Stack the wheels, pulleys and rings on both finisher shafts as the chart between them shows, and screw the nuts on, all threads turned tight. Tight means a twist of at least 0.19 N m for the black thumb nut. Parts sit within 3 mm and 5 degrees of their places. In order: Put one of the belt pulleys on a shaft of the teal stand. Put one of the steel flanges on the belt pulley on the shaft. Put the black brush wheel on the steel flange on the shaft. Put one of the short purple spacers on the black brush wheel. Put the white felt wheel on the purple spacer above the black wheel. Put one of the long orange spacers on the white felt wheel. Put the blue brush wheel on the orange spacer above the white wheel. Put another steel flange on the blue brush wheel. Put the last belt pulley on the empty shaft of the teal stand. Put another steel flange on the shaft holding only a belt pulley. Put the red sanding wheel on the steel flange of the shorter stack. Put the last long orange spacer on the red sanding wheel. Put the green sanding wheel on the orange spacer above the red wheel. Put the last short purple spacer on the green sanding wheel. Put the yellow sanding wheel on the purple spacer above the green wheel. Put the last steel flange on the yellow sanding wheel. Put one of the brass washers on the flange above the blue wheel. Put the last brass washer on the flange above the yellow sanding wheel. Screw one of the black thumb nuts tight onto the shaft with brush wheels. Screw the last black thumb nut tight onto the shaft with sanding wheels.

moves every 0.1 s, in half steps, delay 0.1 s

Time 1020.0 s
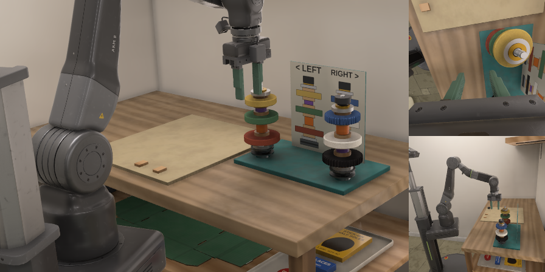C519 R518610637500600500572500570047e457510581

R438516526500462500500
R438518526500462500500
R438518526500460500500
R438518526501460501500
R438518526501462501500
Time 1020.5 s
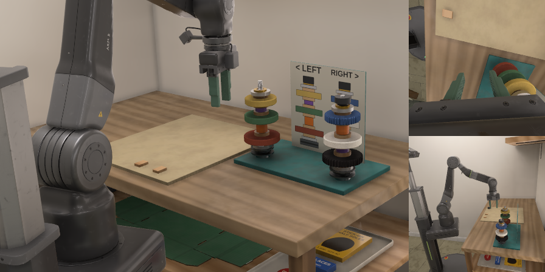C519 R502615644500600500542500591047e451509583

R438518526500462500500
R438518526500460500500
R438518526500460500500
R438518526500462500500
R438518526501460501500
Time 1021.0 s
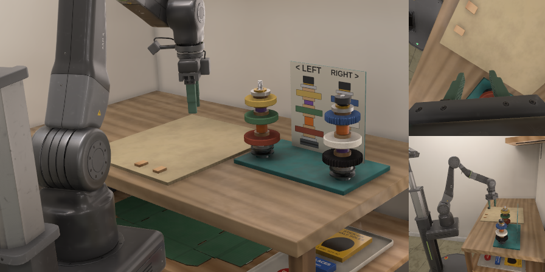C519 R485620651501600500506500600047e445509586

R439516525501460501500
R440516526500462500500
R438518526500462500500
R438518526501460501500
R438518526501460501500
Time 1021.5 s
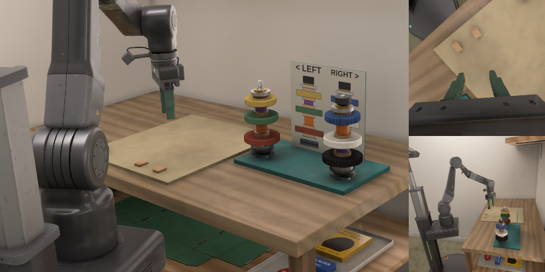C519 R469626659500600500470500595047e440510591

R440518526500460500500
R440518526500462500500
R439518525500462500500
R438516526501460501500
R438516526501460501500
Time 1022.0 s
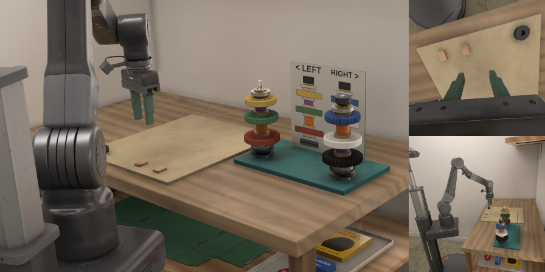C519 R452631666501600500438501578047e434513596

R439518525500460500500
R439518525500462500500
R442518525500462500500
R443520524501462501500
R446522524501464501500
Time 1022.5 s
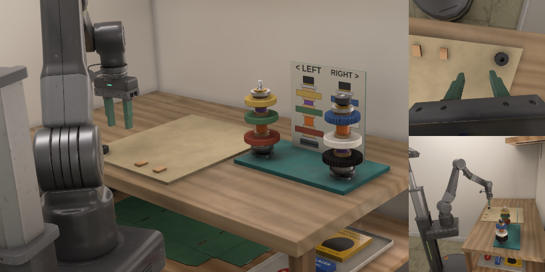C519 R436636673501600500414501551047e427516603

R448524522501468501500
R452530518500470500500
R458536516500472500500
R472540511500480500500
R486538505501490501500
